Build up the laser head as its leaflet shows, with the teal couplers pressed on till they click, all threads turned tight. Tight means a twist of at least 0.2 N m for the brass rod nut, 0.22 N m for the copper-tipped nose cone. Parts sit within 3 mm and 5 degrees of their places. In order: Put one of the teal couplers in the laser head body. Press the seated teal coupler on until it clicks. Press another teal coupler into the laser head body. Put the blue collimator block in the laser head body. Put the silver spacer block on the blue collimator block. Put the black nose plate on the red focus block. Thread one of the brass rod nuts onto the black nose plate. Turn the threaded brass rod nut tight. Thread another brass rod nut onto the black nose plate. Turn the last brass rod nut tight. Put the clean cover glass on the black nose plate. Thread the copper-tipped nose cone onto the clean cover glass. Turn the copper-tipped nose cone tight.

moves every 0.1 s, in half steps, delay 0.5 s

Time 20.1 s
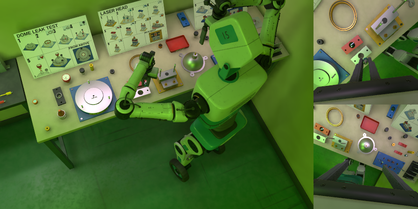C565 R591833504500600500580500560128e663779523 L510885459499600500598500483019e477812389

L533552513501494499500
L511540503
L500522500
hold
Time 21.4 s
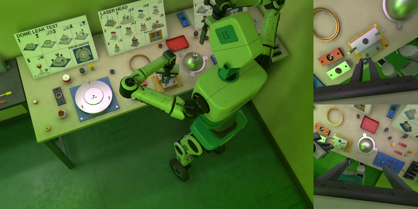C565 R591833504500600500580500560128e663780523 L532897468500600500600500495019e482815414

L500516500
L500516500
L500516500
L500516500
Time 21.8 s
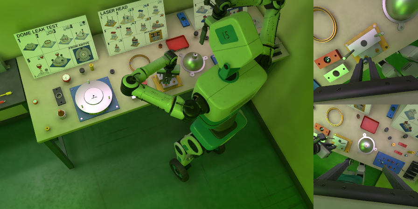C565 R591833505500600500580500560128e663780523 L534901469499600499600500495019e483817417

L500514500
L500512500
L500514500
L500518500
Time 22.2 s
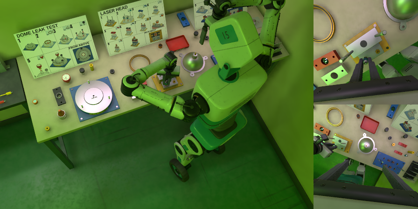C565 R591833505500600500580500560128e663780523 L534904469500600499600500495019e483819418

L500518500
hold
L500506497
L500500497
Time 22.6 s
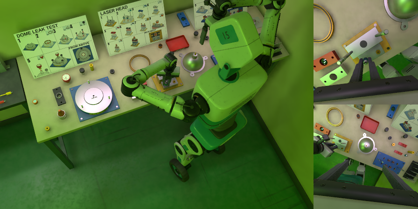C565 R591833504500600500580500560128e663780523 L534906469499600500600501495019e483820418

L500496497
L500492500
hold
hold
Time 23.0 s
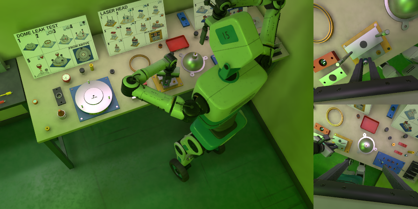C565 R591833504500600500580500560128e663780523 L534906469499600500600501495019e483820418

hold
L500500500500500500510
hold
hold
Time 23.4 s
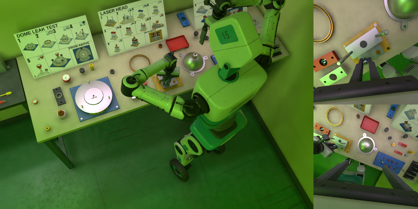C565 R591833504500600500580500560128e663780523 L534905469500600499600500495019e483820418

hold
L500498500
L500488500
L500476500
L500472500
L500476500501500499500
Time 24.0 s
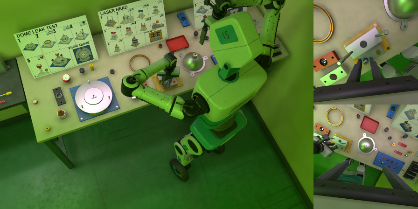C565 R591833504500600500580500560128e663780523 L534905469500600499600500495029e483820418

L501486499
hold
hold
L499500501500500500471
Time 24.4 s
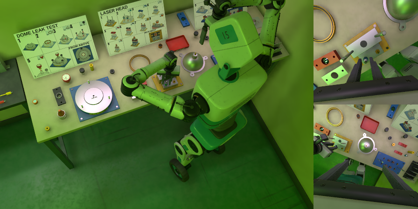C565 R591833504500600500580500560128e663780523 L534901469499600500600501495029e483817417

hold
hold
hold
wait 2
L500502500
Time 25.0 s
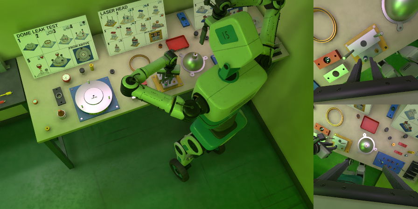C565 R591833505500600500580500560128e663780523 L534899469500600500600500495029e482817416

L500506500e501496501
L500512500
L500516500
L500522497
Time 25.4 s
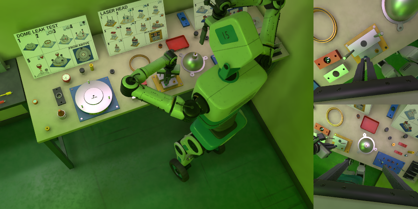C565 R591833504500600500580500560128e663780523 L534899469500600500600500495008e482817416

L500524497
L500524497
hold
hold
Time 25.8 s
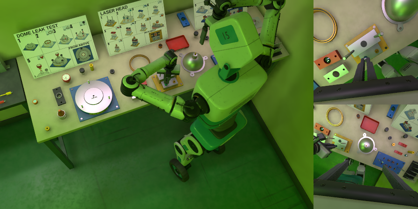C565 R591833504500600500580500560128e663780523 L534900469500600501600500495008e483816416

L500514497
L500508497
L500500497
L500496497
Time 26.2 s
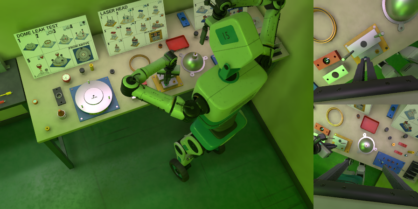C565 R591833504500600500580500560128e663780523 L534901469500600501600500495008e483817417

L500494500
hold
hold
L500490500
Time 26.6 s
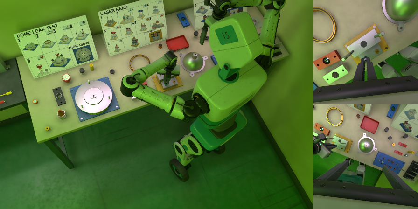C565 R591833505500600500580500560128e663780523 L534901469500600500600500495008e482817416

L500488500
hold
hold
L500488500
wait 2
L500500500
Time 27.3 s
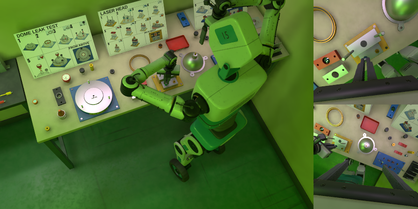C565 R591833505500600500580500560128e663780523 L534901469500600500600500495008e483817416

hold
hold
hold
L500500500500500500521
hold
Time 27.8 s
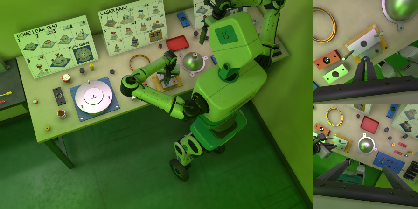C565 R591833505500600500580500560128e663780523 L534900469500600500600500495008e482817416

hold
hold
R500500500500500500460 L501498499
R511508509500500500460 L500480497
R524518521500502500460 L497456500500500500471
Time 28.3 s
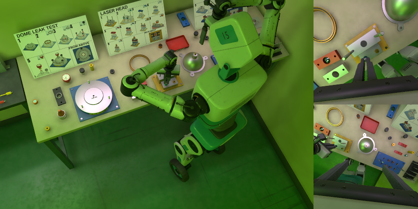C565 R591833504500600500580500560128e663780523 L534900469500600500600500495013e482817416

R543532537500504500500 L480436502
R561544550500506500500 L453424504
R570550558500508500460e576552502 L426432507
R572552559501508499460e577554496 L406450509
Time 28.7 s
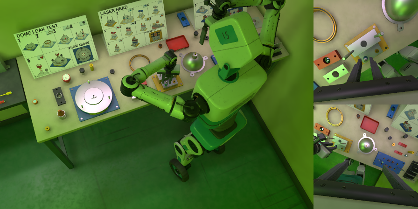C565 R593834506500600500580500560128e664781523 L534897469500600500600500495029e482816416

R570552561501506499460e571558493 L396460509
R571554562501506499460e569560487 L395462511
R574552562501508499460e566560481 L397462511
R573552561501508499473e558556478 L403464508
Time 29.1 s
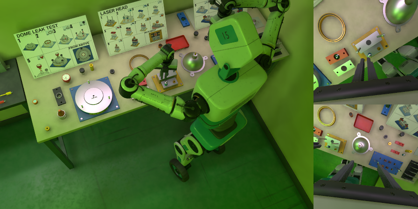C565 R604843515500600500583501556088e677790525 L524884470500600501600500495000e481810408

R571552562500508500500 L422470508
R571552562500508500500 L446480505
R571554562501506499500 L473490503
R571552562503506497500 L490498501
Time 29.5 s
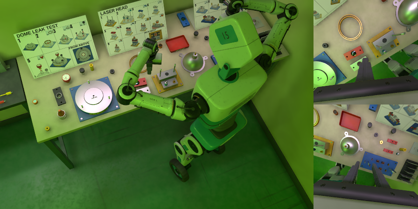C565 R620854529500600500586500552048e693804522 L502875472501600500600499495000e479809400

R571552562501508499500
R571552562501508499500
R571552562501506499500
R571552562501506499500 L500500500
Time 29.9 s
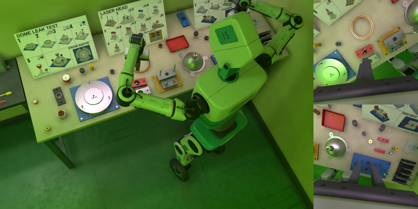C565 R635866542499600499588501547021e704816516 L489870473501600500600499495000e479808399

R566562559503508500500
R558572553503506500500
R543582539501504499500
R525588526
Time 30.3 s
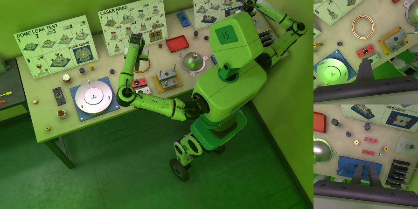C565 R651878556500600499591501542021e709822511 L489870473500600500600500495000e479808399

R511574512503502500500
R502552506
R499526501
R497510500
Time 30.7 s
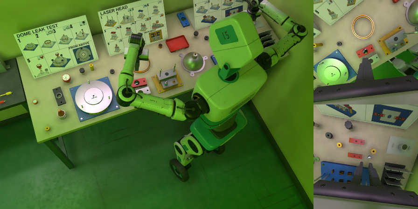C565 R664893567500600499592501538021e711824509 L489870473500600500600500495000e479808399

hold
hold
R500508500
R500518500
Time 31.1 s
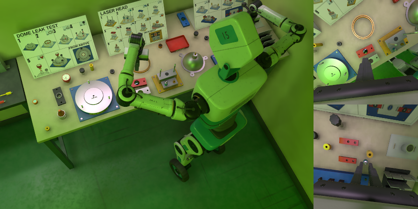C565 R666905568500600500593500537021e710825510 L489870473500600500600500495000e479808399

R500522500
R499518501
R499510501
hold
hold
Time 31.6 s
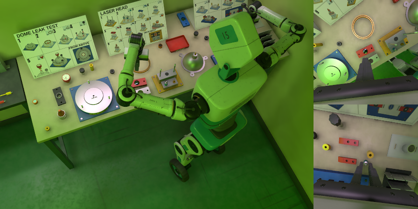C565 R665907568500600500593500537021e710825510 L489870473500600500600500495000e479808399

R501500499500500500479
hold
hold
hold
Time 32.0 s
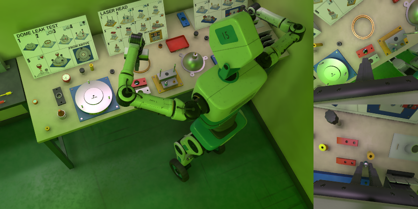C565 R665910568500600500593500537021e710824510 L489870473500600500600500495000e479808399

hold
hold
hold
hold
R500480500
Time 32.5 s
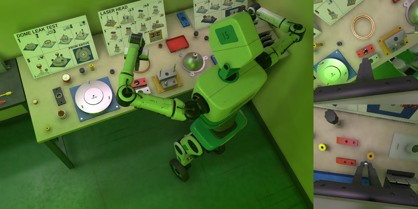C565 R665910568500600500593500537008e710825510 L489870473500600500600500495000e479808399

R500456500
R497426500
R493406495
R478402482
R461410468
R439434452
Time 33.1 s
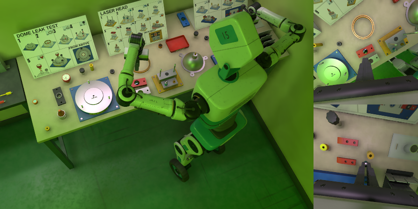C565 R665904568500600500593500537008e711825509 L489870473500600500600500495000e479808399

R423460440
R416482436
R413494433
R412500431e470474529 Le501500501
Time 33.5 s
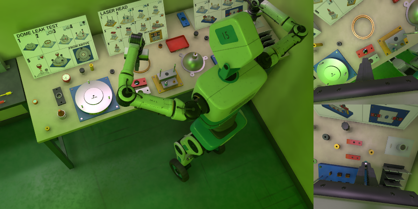C565 R661885565500600501593500537008e711824509 L489870473500600500600500495000e479808399

R411502430e461468535
R410500432
R411502430
R412500431
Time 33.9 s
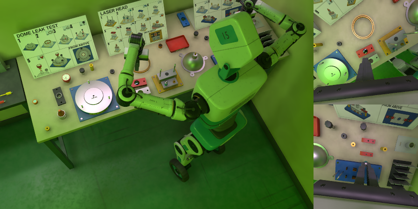C565 R643880551501600501593499537008e707821513 L489870473500600500600500495000e479808399

R412500431
R412502431e417462539
R410502432e406460536
R409500431e399464531
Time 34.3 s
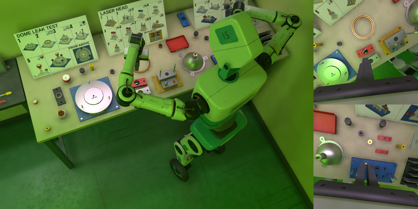C565 R624880536501600501593499537008e697814521 L489870473500600500600500495000e479808399

R411500430e395470524
R412500431e387474515
R410500432e386478507
R409500431e387480499
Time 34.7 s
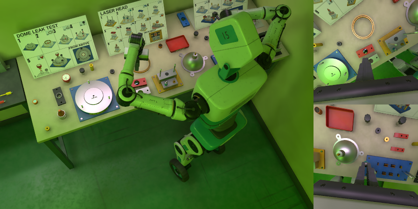C565 R603880519501600501593499537008e679806530 L489870473500600500600500495000e479808399

R409500431
R410500432
R410500432
R412500431
